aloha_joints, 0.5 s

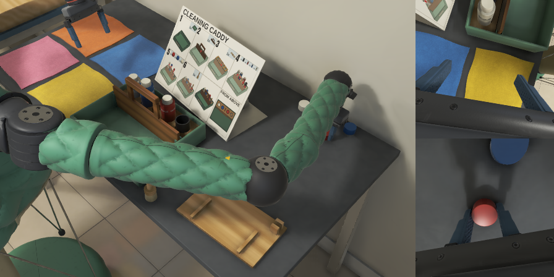R joints 76 74 -83 76 88 -83 16, 757 -771 817, 0 0 -100, -24 -97 0, 40. L joints 83 44 -71 126 102 -82 -21, 584 37 1025, -9 -39 -92, -98 22 0, 110. Torso joints 584. Base. Camera -372 -985 1929, 59 35 -72, 51 -86 0
[1.451, 0.770, -1.245, 2.191, 1.785, -1.428, -0.371, 1.00, 1.335, 1.288, -1.449, 1.331, 1.530, -1.448, 0.288, 0.36, 0.584, 0.000, 0.000, 0.000]

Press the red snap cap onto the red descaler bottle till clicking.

[1.451, 0.771, -1.245, 2.192, 1.785, -1.428, -0.371, 1.00, 1.378, 1.325, -1.407, 1.404, 1.526, -1.534, 0.322, 0.27, 0.584, 0.000, 0.000, 0.000]
